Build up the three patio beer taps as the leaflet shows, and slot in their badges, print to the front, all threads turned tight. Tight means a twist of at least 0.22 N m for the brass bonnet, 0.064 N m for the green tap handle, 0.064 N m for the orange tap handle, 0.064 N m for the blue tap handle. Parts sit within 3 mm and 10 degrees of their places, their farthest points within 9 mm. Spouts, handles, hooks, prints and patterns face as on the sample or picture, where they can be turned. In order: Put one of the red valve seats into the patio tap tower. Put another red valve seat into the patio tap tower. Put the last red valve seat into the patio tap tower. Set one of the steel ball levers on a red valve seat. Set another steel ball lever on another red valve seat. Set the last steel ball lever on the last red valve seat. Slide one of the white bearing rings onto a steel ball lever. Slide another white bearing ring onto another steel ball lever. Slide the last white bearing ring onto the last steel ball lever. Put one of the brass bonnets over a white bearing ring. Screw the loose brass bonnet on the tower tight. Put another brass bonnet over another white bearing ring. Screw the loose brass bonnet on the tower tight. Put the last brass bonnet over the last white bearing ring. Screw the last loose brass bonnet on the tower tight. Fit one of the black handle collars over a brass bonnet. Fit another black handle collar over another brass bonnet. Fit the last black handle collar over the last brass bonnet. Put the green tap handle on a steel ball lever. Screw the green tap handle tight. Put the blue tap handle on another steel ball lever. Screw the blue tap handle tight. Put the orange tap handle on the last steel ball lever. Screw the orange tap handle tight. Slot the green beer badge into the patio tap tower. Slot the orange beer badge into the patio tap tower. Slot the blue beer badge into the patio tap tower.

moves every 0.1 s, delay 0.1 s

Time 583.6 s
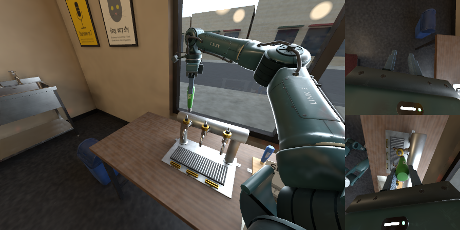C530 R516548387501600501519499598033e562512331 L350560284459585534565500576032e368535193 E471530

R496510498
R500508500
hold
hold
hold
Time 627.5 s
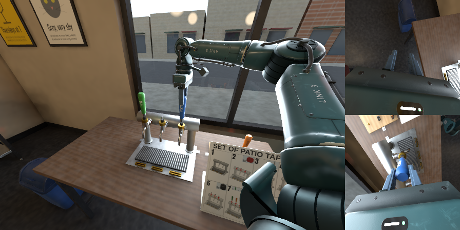C530 R507556375500600500461500408033e566510329 L350559284459584534565500576032e368535193 E471530

R499503500500500499500
R499500500
hold
hold
R500500500500488500500
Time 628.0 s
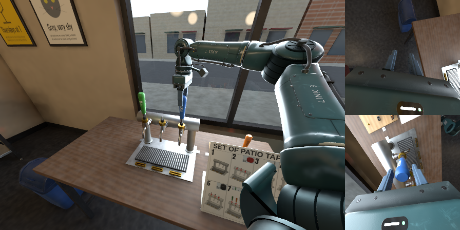C530 R507557375500600500461500408050e566510329 L350559284459585534565500576032e368535193 E471530

R500500500500467501500
R501500500499452501500e501504502
R501500500499447500500
R500500500500446500500
R500500500500446500500
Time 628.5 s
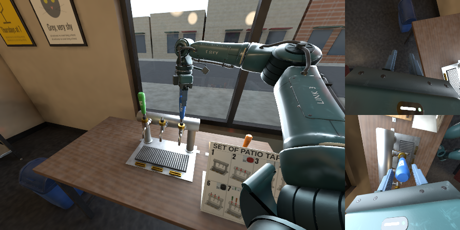C530 R507557375500600500531500405050e566513330 L350559284459585534565500576032e368535193 E471530

R500500500500446500500
R500500500500446501500e501504502
R500500500499446501500
R500500500499446500500
R500501500500446500500
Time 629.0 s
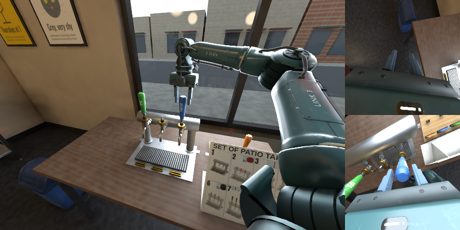C530 R507557375500600499597500476050e566516331 L350559284459584534565500576032e368535193 E471530

R500500500500446501500e501503501
R500500500500446501500
R500499500500446501500
R500500500500446500500
R500501500500446500500
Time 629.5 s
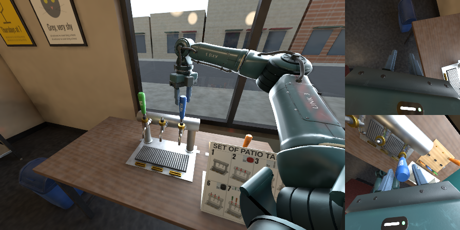C530 R508557375500600500572500569050e567518332 L350559284459585534565500576032e368535193 E471530

R500501500499445500500e499502501
R500500500499445500500
R499499500500446501500
R500500500500446501500
R501500500500446500500
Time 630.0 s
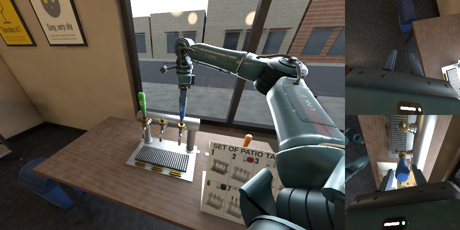C530 R507557375500600500480500598050e567520333 L350559284459585534565500576032e368535193 E471530

R500500500500446500500e499501501
R499500500499446500500
R499500500499446500500
R500501500499446500500
R501500500500446501500
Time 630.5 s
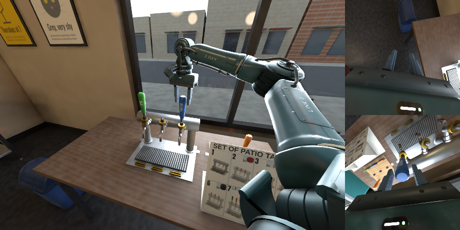C530 R507557375500600500406500535050e566522334 L350559284459585534565500576032e368535193 E471530

R500500500500446501500e501501500
R500500500500446500500
R499500500500458500500
R500500500499479500500
hold
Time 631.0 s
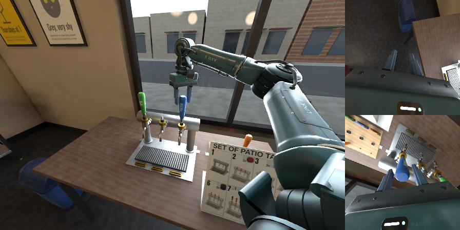C530 R507557375500600500413500451050e567523334 L350559284459585534565500576032e368535193 E471530

hold
hold
R500500500501500500473
hold
hold
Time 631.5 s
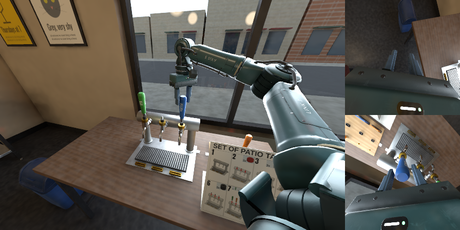C530 R507557375500600500414500449038e567523334 L350559284459585534565500576032e368535193 E471530

hold
hold
hold
R500500500500512500500
R500500500500534500500
R500500500500549500500
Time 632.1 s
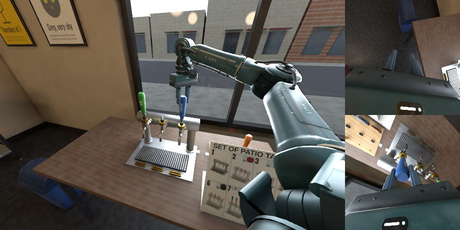C530 R508557375500600500408500462033e567523334 L350559284459585534565500576032e368535193 E471530

R500500500500553500500e500493498
R500500500500554500500
R500500500500554499500
R500500500500554499500
R500500500501554499500
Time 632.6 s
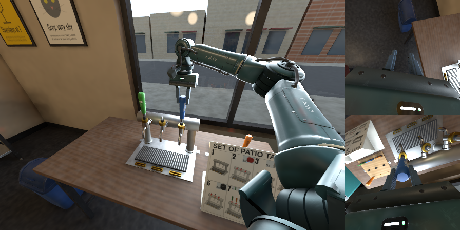C530 R507557375500600500417500556033e567521333 L350559284459585534565500576032e368535193 E471530

R500500500501554499500
R500500500500554499500e500494498
R500500500500554500500
R500500500500554499500
R500500500500554499500
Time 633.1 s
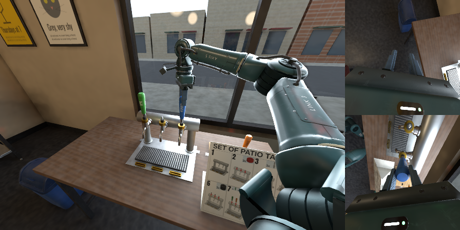C530 R507557375500600500503500600033e567520333 L350560284459584534565500576032e368535193 E471530

R500500500500555499500
R500500500500555500500e500494497
R500500500501554499500
R500500500501554499500
R500500501500554499500
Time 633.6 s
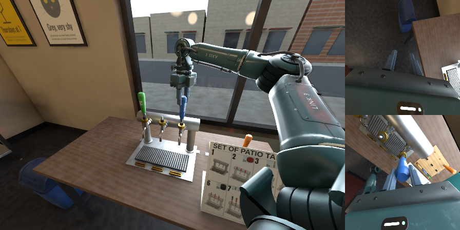C530 R507557375500600500586500550033e567517332 L350559284459585534565500576032e368535193 E471530

R500500501500554499500
R500500500501554499500e500493497
R501500500501554499500
R500500500500554498500
R500500500500554499500
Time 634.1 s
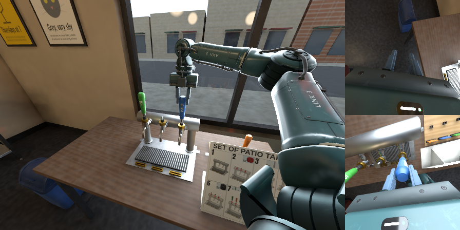C530 R507557375499600500589501454033e567515331 L350559284459585534565500576032e368535193 E471530

R501500500500554499500e498492497
R500500500500554499500
R500500500500554499500
R501500500499554499500
R500500500499554499500
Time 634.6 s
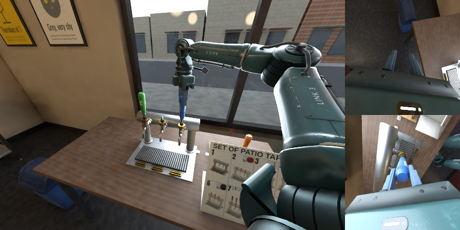C530 R507557375500600500509500400033e566512329 L350559284459585534565500576032e368535193 E471530

R500500500500542499500
R500500500500521500500
hold
hold
R500500500500500500517
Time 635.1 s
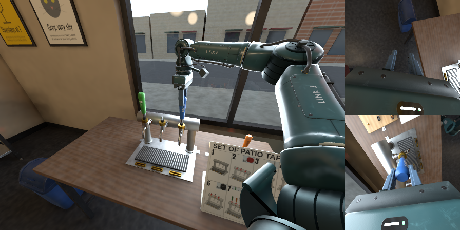C530 R507557375500600500461500408033e566511329 L350559284459585534565500576032e368535193 E471530

hold
hold
hold
R500500500500496500500
R500500500500477500500e500500500
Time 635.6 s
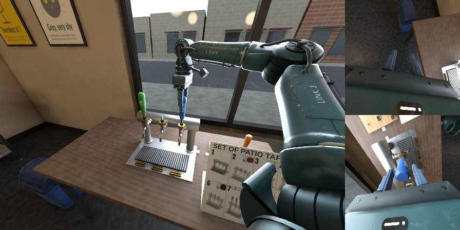C530 R507557375500600500461500408050e566511329 L350559284459585534565500576032e368535193 E471530

R500500500499458500500
R500500500499448500500
R500501500500446500500
R500500500500446501500
R500500500499446501500e501504502
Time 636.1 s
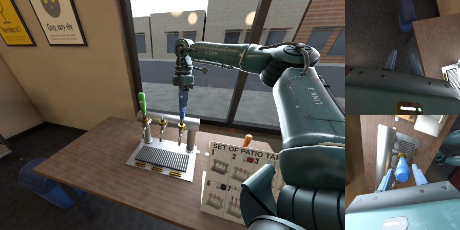C530 R507557375500600500541500409050e566514330 L350559284459585534565500576032e368535193 E471530

R501500500500446500500
R500500500500446500500
R500500500500446500500
R500500500500446501500
R500500500499446501500e500503501
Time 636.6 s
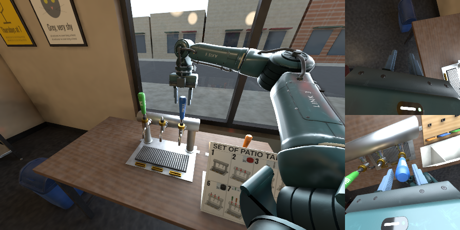C530 R507557375500600500599500486050e567517331 L350560284459585534565500576032e368535193 E471530

R500500500499446500500
R499500500500446500500
R500500500500446501500
R501500500500446501500
R500500500500446500500e500502501
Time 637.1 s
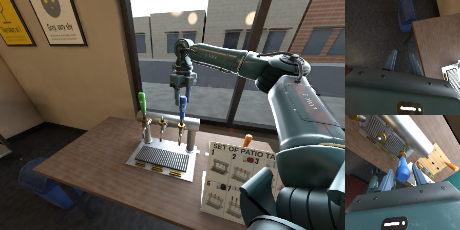C530 R508557375500600500565500576050e567519332 L350559284459585534565500576032e368535193 E471530

R499500500500445500500
R499500500499445500500
R501501500499446500500
R501500500499446501500
R500500500500446501500e501501500
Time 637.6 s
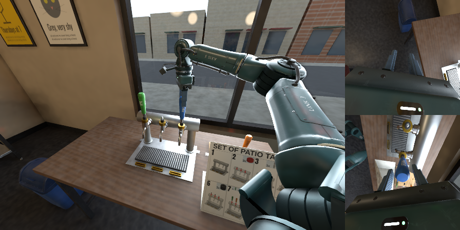C530 R508558375500600500470500595050e567521333 L350560284459585534565500576032e368535193 E471530

R499500500500446500500
R499500500500446500500
R500500500499446500500
R501500500499446500500
R500500500500446501500e501501500
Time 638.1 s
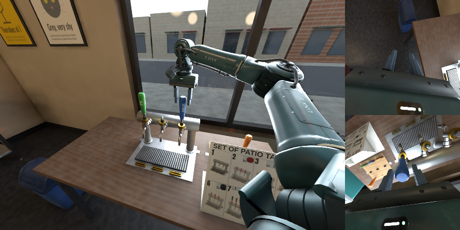C530 R507557375501600500403501525050e567523334 L350559284459585534565500576032e368535193 E471530

R500500500500446501500
R500500500500450500500
R500500500499468500500
hold
R500500500500498500500
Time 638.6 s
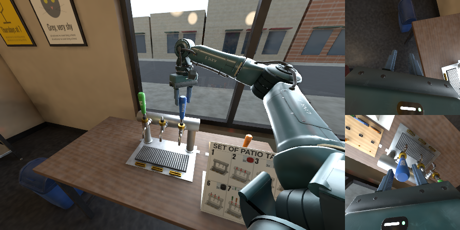C530 R507557375500600499414500450050e567524334 L350559284459585534565500576032e368535193 E471530

hold
hold
R500500500500501500473
hold
hold
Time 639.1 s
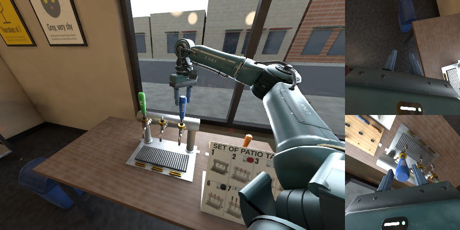C530 R507557375500600500414500450044e567524334 L350559284459585534565500576032e368535193 E471530

hold
hold
hold
R500500500500503500500
R500500500500522500500
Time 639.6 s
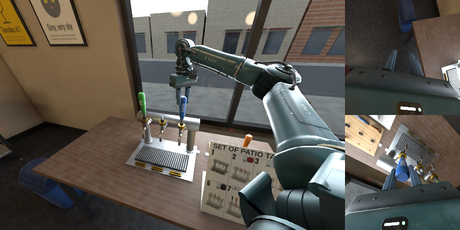C530 R507557375500600500413500451033e567524334 L350559284459585534565500576032e368535193 E471530

R500500500500543499500
R500500500501552499500e500494498
R500500500501554499500
R500500500500554499500
R500500500500554499500
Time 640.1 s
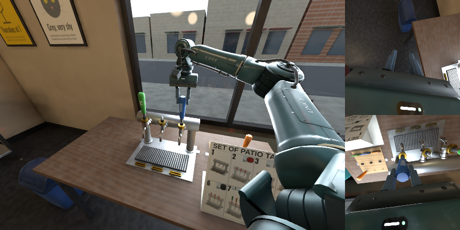C530 R507557375499600500408500539033e567522333 L350559284459585534565500576032e368535193 E471530

R500500500500554499500
R500500500500554499500e499494498
R500500500500554499500
R500500500500554499500
R500500500500554499500
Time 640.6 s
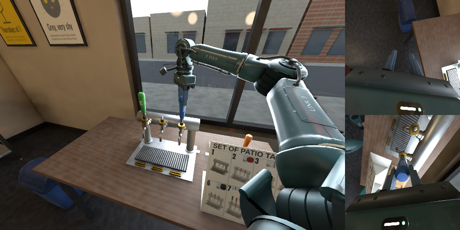C530 R507557375499600500483500599033e567520333 L350559284459585534565500576032e368535193 E471530

R500500500500554499500
R500500500500554499500e499494498
R500500500500554499500
R500500500500554499500
R500500500500554500500
